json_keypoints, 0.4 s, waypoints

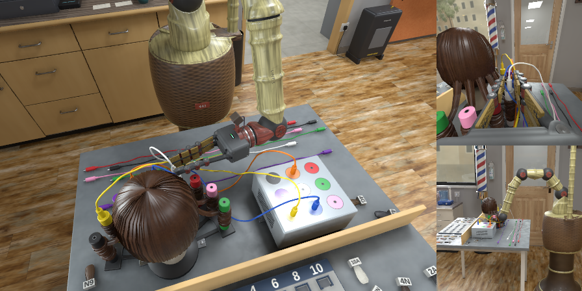R 619 -127 166, 22 -98 -4, -98 -22 0, 22. Base. Camera 1037 -116 674, -66 14 -74, 23 97 -2
{"arm": {"points": [593.2, -9.9, 170.7, 639.9, -122.3, 166.0, 598.9, -131.5, 166.2]}, "base": [0.0, 0.0, 0.000]}

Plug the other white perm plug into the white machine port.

{"arm": {"points": [569.3, 97.2, 249.6, 608.2, -16.3, 228.7, 566.7, -23.2, 231.0]}}
